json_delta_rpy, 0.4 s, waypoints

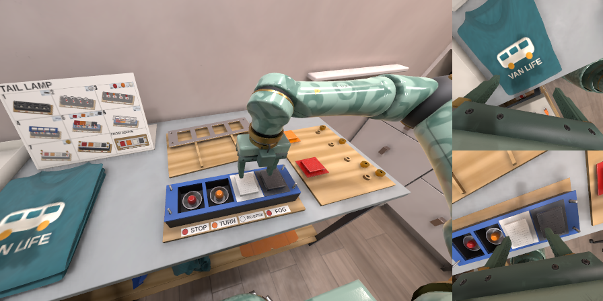R 424 -159 905, 0 0 -100, -13 -99 0, 70. L 424 445 993, 0 0 -100, -66 -75 0, 110. Base. Head -14 46. Camera 203 -19 1244, 68 -17 -72, -25 -97 0

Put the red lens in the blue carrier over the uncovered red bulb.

{"right": {"position": {"x": 13.8, "y": -83.6, "z": 9.9}, "rotation": {"roll": -0.3, "pitch": 0.1, "yaw": -28.0}}, "left": {"position": {"x": 0.1, "y": -0.6, "z": 0.2}}, "base": {"forward": 0.0, "left": -0.2, "turn_left": 0.0}}
